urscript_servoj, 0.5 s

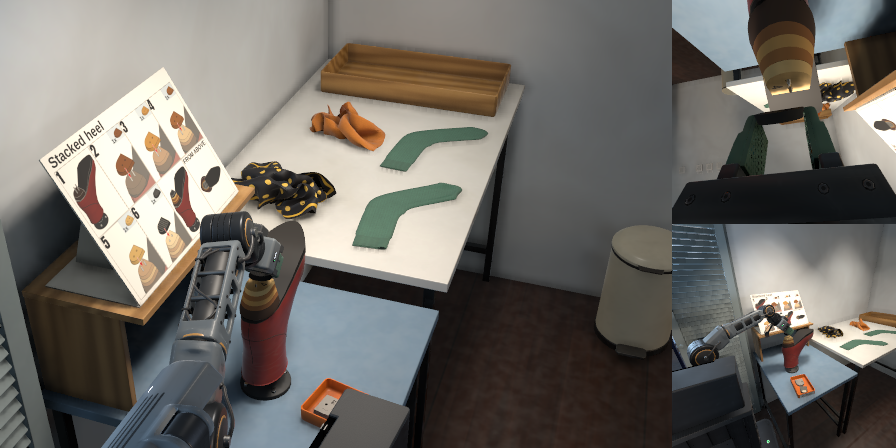R joints 70 -9 87 -11 61 -164, 178 -416 298, 7 -68 -73, 100 10 0, 40. Torso joints 169. Base. Camera -441 653 1159, 35 -77 -53, -91 -41 1
servoj([1.2210, -0.1621, 1.5162, -0.1922, 1.0599, -2.8576])
rq_move(146)
set_torso([0.169])
set_base([0.000, 0.000, 0.0000])

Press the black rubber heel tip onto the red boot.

servoj([1.1614, -0.2492, 1.7237, -0.3748, 0.7674, -2.6879])
rq_move(178)
set_base([0.000, 0.000, 0.0001])
